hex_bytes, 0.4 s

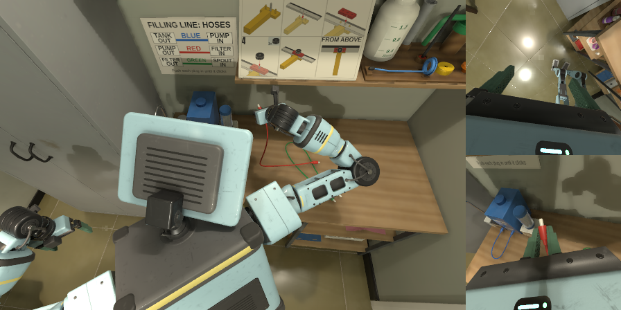R 71 692 637, -28 62 74, 94 0 35, 15. L -613 792 171, 0 100 0, 87 0 49, 110. Base. Camera 1030, -5 85 53, 100 6 0

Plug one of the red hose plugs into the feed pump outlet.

800800800800800800FFF80080080080080080000087BA576DD
